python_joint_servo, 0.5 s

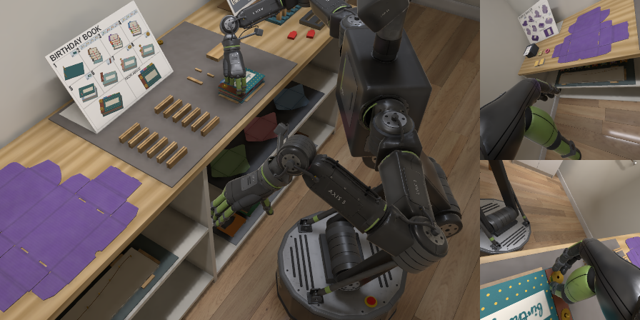R joints 85 74 -102 91 -54 71 88, 391 -355 860, 0 -1 -100, -13 99 -1, 16, tips 14 30 125, 23 60 125, 6 63 125, -10 43 56, -22 42 51. L joints 88 88 -59 119 85 -83 31, 401 389 1099, 0 0 -100, -100 0 0, 96, tips 15 12 123, 21 -106 124, 4 -106 125, -13 -107 122, -28 -104 102. Torso joints 398. Base. Camera 415 1070 1990, -1 -69 -73, -100 3 -2
right.servo_j([1.484, 1.286, -1.784, 1.585, -0.937, 1.235, 1.531])
right.gripper.move(0.016)
right.move_thumb(0.014, 0.030, 0.125)
right.move_index(0.023, 0.060, 0.125)
right.move_middle(0.006, 0.063, 0.125)
right.move_ring(-0.010, 0.043, 0.056)
right.move_little(-0.022, 0.042, 0.051)
left.servo_j([1.536, 1.542, -1.034, 2.075, 1.486, -1.452, 0.539])
left.gripper.move(0.096)
left.move_thumb(0.015, 0.012, 0.123)
left.move_index(0.021, -0.106, 0.124)
left.move_middle(0.004, -0.106, 0.125)
left.move_ring(-0.013, -0.107, 0.122)
left.move_little(-0.028, -0.104, 0.102)
torso.move(0.398)
base.move(0.000, 0.000, 0.000)

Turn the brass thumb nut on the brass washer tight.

right.servo_j([1.454, 1.542, -1.797, 1.948, -1.357, 0.673, 2.562])
right.gripper.move(0.001)
right.move_thumb(0.016, 0.046, 0.120)
right.move_index(0.022, 0.056, 0.123)
right.move_middle(0.006, 0.057, 0.123)
right.move_little(-0.021, 0.041, 0.052)
left.servo_j([1.536, 1.541, -1.033, 2.074, 1.485, -1.453, 0.539])
